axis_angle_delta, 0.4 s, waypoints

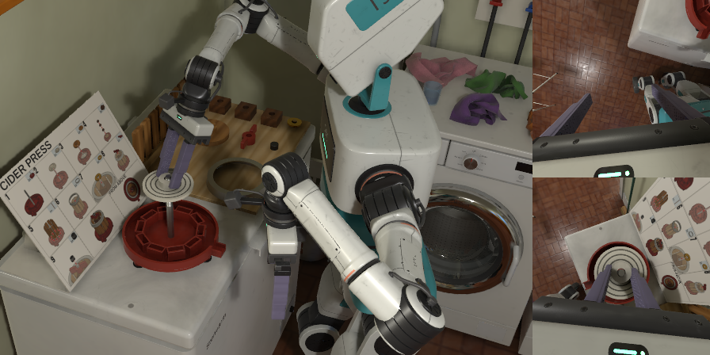R 491 -27 220, 30 22 -93, 60 -80 0, 41. L 270 340 259, 0 0 -100, 0 -100 0, 128. Base. Camera 377 1271 1243, -6 -78 -62, -100 5 5

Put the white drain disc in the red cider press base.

right position: 0.0 0.0 -10.2; gripper: 0.1
left position: 0.0 0.0 0.0
base: 0.0 0.0 0.0
